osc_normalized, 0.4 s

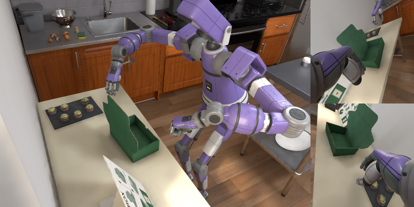R 487 -279 986, 4 3 -100, 74 67 5, 35, tips 15 21 125, 21 71 125, 4 72 125, -12 73 122. L 417 201 1016, 11 -13 -99, -66 73 -17, 0, tips 21 -44 80, 18 -48 124, 6 -44 75, -10 -40 66. Base. Camera 947 782 1772, -46 -65 -60, -84 54 5

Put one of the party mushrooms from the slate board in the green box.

[-0.013, -0.049, 0.004, -0.002, -0.006, -0.067, 0.26, 0.000, 0.000, 0.000, 0.000, 0.000, 0.000, 0.000, 0.000, 0.000, 0.000, 0.000, 0.000, 0.000, 0.000, 0.000, 0.000, 0.000, 0.000, 1.00, 0.000, 0.000, 0.000, 0.000, 0.000, 0.000, 0.000, 0.000, 0.000, 0.000, 0.000, 0.000, 0.000, 0.000, 0.000]
